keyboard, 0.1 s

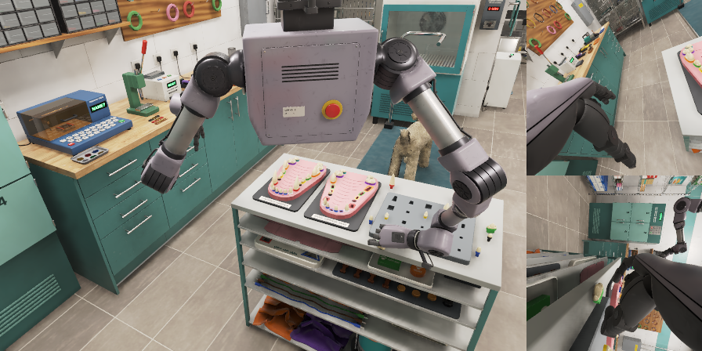R 378 888 989, -7 56 82, -99 -12 -1, 28, tips 16 17 109, 24 76 110, 5 43 74, -11 40 66, -27 38 60. L -295 625 1314, 0 100 0, 1 0 -100, 96, tips 15 12 123, 26 -105 124, 5 -106 125, -16 -106 122, -40 -102 103. Base. Camera 922, -3 52 85, 100 5 0

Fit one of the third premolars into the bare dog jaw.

R> d1 f5 i1 x7 thumb 0 4 0 index 0 -3 0
